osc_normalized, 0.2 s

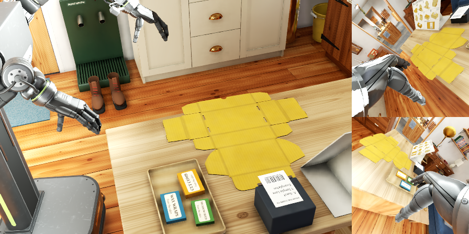R 392 -412 266, 0 0 -100, 100 0 0, 81, tips 13 -10 103, 18 89 104, 3 90 105, -11 90 102, -24 88 86. L 567 -22 301, 0 0 -100, -100 0 0, 81, tips 13 10 103, 18 -89 104, 3 -90 105, -11 -90 102, -24 -88 86. Base. Camera 667 -1200 896, -3 79 -62, 100 -2 -7

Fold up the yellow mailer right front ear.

[0.003, 0.001, -0.001, 0.000, 0.000, 0.000, -1.00, 0.000, 0.000, 0.000, 0.000, 0.000, 0.000, 0.000, 0.000, 0.000, 0.000, 0.000, 0.000, 0.000, 0.000, 0.000, 0.003, 0.001, -0.002, 0.000, 0.000, 0.000, -1.00, 0.000, 0.000, 0.000, 0.000, 0.000, 0.000, 0.000, 0.000, 0.000, 0.000, 0.000, 0.000, 0.000, 0.000, 0.000, 0.142, 0.351, -0.146]
